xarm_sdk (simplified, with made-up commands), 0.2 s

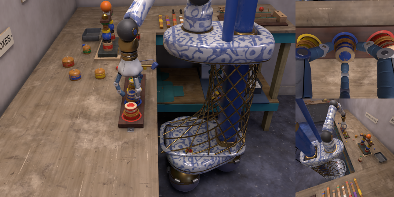R 356 480 902, -1 1 -100, 50 87 0, 52, tips 0 -34 146, 30 17 147, -29 17 146. Base. Camera 252 1452 1517, 4 -83 -55, -100 -3 -2
arm.set_servo_cartesian([355.8, 479.7, 901.8, 179.9, -0.9, 150.1])
arm.set_gripper_position(309)
arm.move_thumb(0.0, -33.7, 146.3)
arm.move_index(29.7, 17.4, 146.7)
arm.move_middle(-28.8, 17.1, 146.3)
base.move(0.0, 0.0, 0.0)

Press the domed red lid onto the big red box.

arm.set_servo_cartesian([360.4, 474.6, 921.5, 179.8, -0.9, 150.1])
arm.set_gripper_position(426)
arm.move_thumb(0.0, -43.8, 147.1)
arm.move_index(37.9, 21.9, 146.7)
arm.move_middle(-37.9, 21.6, 147.1)
